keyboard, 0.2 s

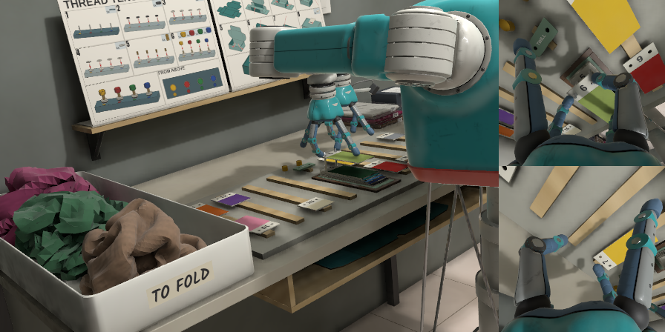R 202 385 1564, 0 100 0, -77 0 -64, 57, tips 0 -35 123, 92 0 112, 0 35 123, -96 0 109. L 139 379 1384, 0 100 1, 77 -1 64, 42, tips 0 28 122, 85 0 117, 0 -28 122, -85 0 118. Base. Camera 456, -4 27 96, 99 13 0

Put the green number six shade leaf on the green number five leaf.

L> a1 f18 x15
